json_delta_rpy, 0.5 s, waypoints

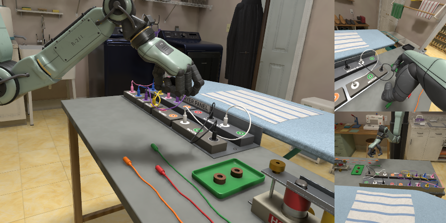R 557 -212 159, 29 17 -94, 51 -86 0, 26, tips 22 25 128, 22 87 130, 8 52 89, -13 48 80. Base. Camera 183 -773 329, 50 81 -31, 86 -50 6

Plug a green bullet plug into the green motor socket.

{"arm": {"position": {"x": -32.5, "y": -13.1, "z": -72.4}, "rotation": {"roll": 1.2, "pitch": -2.4, "yaw": 31.5}, "thumb": {"thumb_x": 0.1, "thumb_y": 0.3, "thumb_z": 0.1}, "index": {"index_x": 0.0, "index_y": 0.1, "index_z": 0.1}, "middle": {"middle_x": 0.0, "middle_y": 0.1, "middle_z": 0.5}, "ring": {"ring_x": 0.0, "ring_y": 0.0, "ring_z": 0.1}}}
